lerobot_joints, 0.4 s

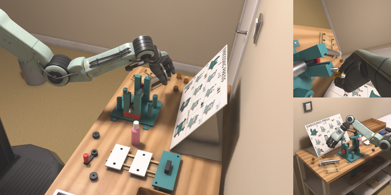R joints -16 42 75 37 -87 -92, 743 313 116, 49 13 -86, -27 96 0, 23, tips 27 40 148, 27 76 150, 6 88 150, -16 89 145. Torso joints 564. Camera 938 -666 774, -22 76 -61, 95 31 5
{"j1.pos": -15.7, "j2.pos": 42.2, "j3.pos": 74.8, "j4.pos": 36.9, "j5.pos": -87.1, "j6.pos": -91.9, "grip.pos": 20, "thumb_x.pos": 27.4, "thumb_y.pos": 39.7, "thumb_z.pos": 148.2, "index_x.pos": 27.5, "index_y.pos": 75.6, "index_z.pos": 150.4, "middle_x.pos": 5.6, "middle_y.pos": 88.2, "middle_z.pos": 150.0, "ring_x.pos": -16.2, "ring_y.pos": 88.6, "ring_z.pos": 144.9, "t1.pos": 563.6}

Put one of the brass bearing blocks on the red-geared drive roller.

{"j1.pos": -15.3, "j2.pos": 37.8, "j3.pos": 96.9, "j4.pos": 33.0, "j5.pos": -97.9, "j6.pos": -76.0, "grip.pos": 7, "thumb_x.pos": 28.4, "thumb_y.pos": 50.9, "thumb_z.pos": 145.0, "index_x.pos": 26.8, "index_y.pos": 65.4, "index_z.pos": 147.0, "middle_x.pos": 6.4, "middle_y.pos": 88.8, "middle_z.pos": 150.0, "ring_x.pos": -16.2, "ring_y.pos": 88.8, "ring_z.pos": 144.9, "t1.pos": 563.7}
